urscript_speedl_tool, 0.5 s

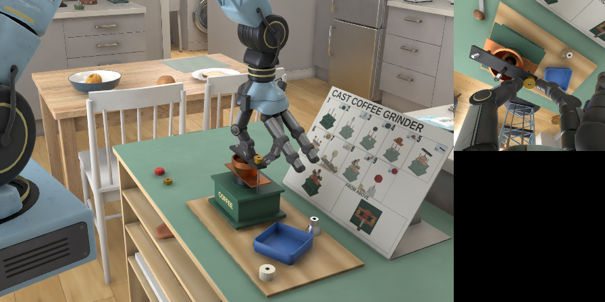R 76 473 1094, 0 100 0, 79 0 -62, 22, tips 0 -24 176, 30 124 158, 0 22 179, -30 124 158. Camera 1445, 0 39 92, 100 0 0

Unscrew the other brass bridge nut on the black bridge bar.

speedl(in_tool([-0.001, 0.001, 0.001, 0.00, 0.00, -1.48]), a=5)
rq_move(250)
set_thumb([0.000, 0.012, -0.006])
set_index([0.000, -0.024, 0.019])
set_middle([0.000, -0.025, -0.011])
set_ring([0.000, -0.023, 0.017])
